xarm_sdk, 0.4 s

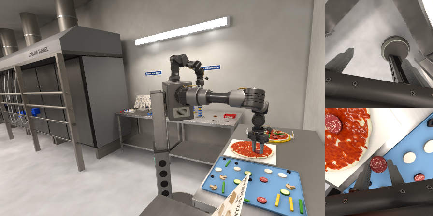R 484 -371 94, 0 0 -100, 34 -94 0, 37. L 379 414 411, 0 0 -100, 0 -100 0, 110. Base. Camera -178 -1303 624, 8 98 -20, 99 -10 -8
right.set_servo_cartesian([483.6, -370.6, 93.9, 179.9, -0.1, 19.9])
right.set_gripper_position(289)
left.set_servo_cartesian([378.5, 414.5, 411.1, -180.0, 0.0, 0.0])
left.set_gripper_position(850)
base.move(0.0, 0.0, 0.0)

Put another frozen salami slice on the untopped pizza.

right.set_servo_cartesian([519.7, -303.6, 77.8, 179.9, -0.3, 19.9])
right.set_gripper_position(287)
left.set_servo_cartesian([378.4, 414.5, 411.1, -180.0, 0.0, 0.0])
